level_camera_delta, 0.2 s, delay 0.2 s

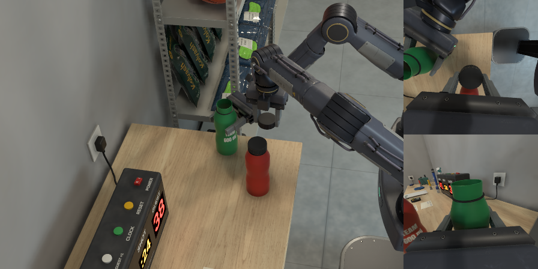R -34 1171 1210, -78 11 -62, -62 0 78, 68. L 104 1113 1155, 0 100 0, 93 0 -36, 52. Camera 1305, -6 71 71, 100 8 0

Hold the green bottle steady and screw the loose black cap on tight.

R568501495500493500490 L454464556500482500490
